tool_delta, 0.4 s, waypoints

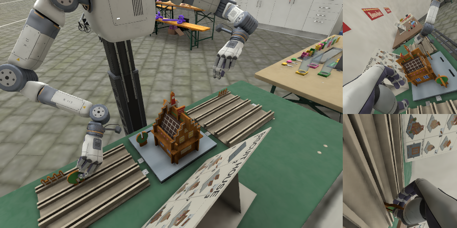R -344 565 373, -62 64 -44, 59 1 -81, 4, tips 15 35 125, 24 54 126, 7 54 126, -10 40 66, -22 39 60. L 190 345 681, -14 97 -18, 60 23 76, 31, tips 15 -24 124, 24 -70 125, 7 -70 125, -10 -40 66, -21 -39 60. Base. Camera 618, -2 63 78, 100 4 0

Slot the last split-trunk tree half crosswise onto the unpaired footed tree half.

R498500499500500500496t502519493i498491497m499494496r500500495l501501496 L500500500500500500501t500500500i500499500r500500499l499500500 B500500500
